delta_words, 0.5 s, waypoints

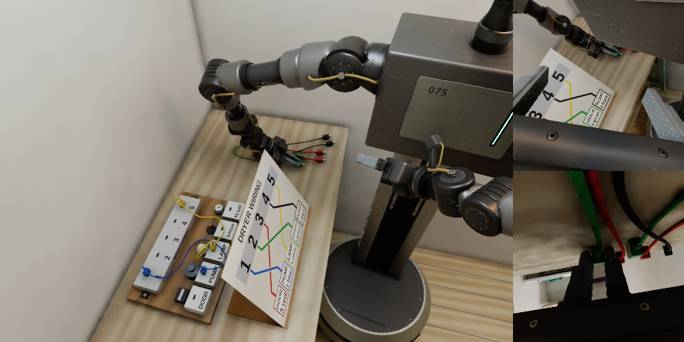R 94 1040 905, 79 60 -11, 13 0 99, 14. L 258 671 562, -42 50 76, 82 57 8, 110. Base. Camera 1058, -4 77 64, 100 6 0

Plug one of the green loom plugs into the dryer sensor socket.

R left 6 up 19 tipaway 0 close 14 L right 0 B500500500
